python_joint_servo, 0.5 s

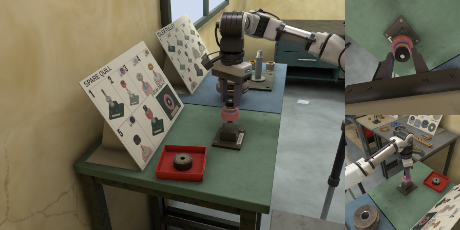R joints 36 102 -76 105 106 -100 -150, 684 149 143, 0 0 -100, 67 -74 0, 39. Torso joints 587. Camera 820 976 545, 4 -88 -47, -100 -2 -6
arm.servo_j([0.624, 1.788, -1.321, 1.833, 1.848, -1.749, -2.617])
arm.gripper.move(0.039)
torso.move(0.587)

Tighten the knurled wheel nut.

arm.servo_j([0.625, 1.787, -1.321, 1.834, 1.849, -1.749, -2.615])
arm.gripper.move(0.000)
